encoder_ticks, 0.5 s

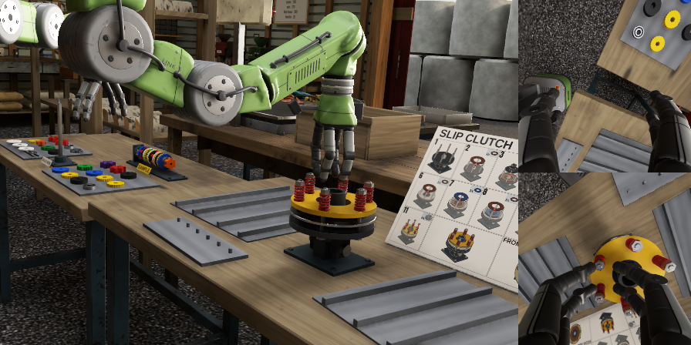R joints 20 -3 58 60 114 154 52, 499 -347 1017, 0 0 -100, 74 68 0, 23, tips 18 -20 146, 18 20 147, -18 20 147, -18 -20 146. L joints 22 37 37 27 135 126 -62, 622 416 1036, 1 0 -100, 100 9 1, 126, tips 19 74 147, 18 -74 147, -18 -74 146, -18 74 147. Torso joints 820. Base. Camera -482 -799 1250, 83 52 -22, 54 -84 6
2273,2016,2710,2730,3348,3805,2638,23,18,-20,146,18,20,147,-18,20,147,-18,-20,146,2299,2474,2469,2358,3589,3487,1345,126,19,74,147,18,-74,147,-18,-74,146,-18,74,147,820,0,0,2048

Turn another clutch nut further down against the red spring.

2242,2004,2786,2630,3419,3716,2181,24,19,-19,146,18,20,147,-18,20,147,-18,-20,146,2299,2473,2470,2359,3589,3487,1345,126,18,73,148,18,-73,147,-18,-75,146,-18,75,146,820,0,0,2048
